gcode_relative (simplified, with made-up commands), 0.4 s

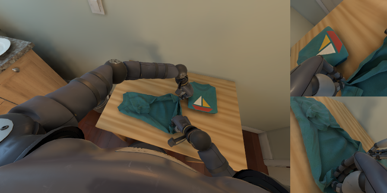R 303 -116 800, 0 0 -100, 90 43 0, 7, tips 15 35 124, 21 58 125, 4 55 125, -13 55 122, -28 56 110. L 498 -138 813, 1 18 -98, 3 98 18, 0, tips 15 -43 124, 22 -52 126, 3 -46 124, -13 -47 122, -28 -49 109. Camera 115 14 1430, 48 11 -87, 22 -98 0

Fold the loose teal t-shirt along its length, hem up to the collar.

T1 G91 G1 X0.0 Y0.0 Z0.0 A0.0 B0.0 C0.0 S0.0
T1 M100 (thumb) 0.1 5.1 0.2
T1 M100 (index) 0.0 -6.7 0.4
T1 M100 (middle) -0.1 -6.4 0.7
T1 M100 (ring) -0.1 -5.7 -0.8
T1 M100 (little) -0.3 -5.8 0.1
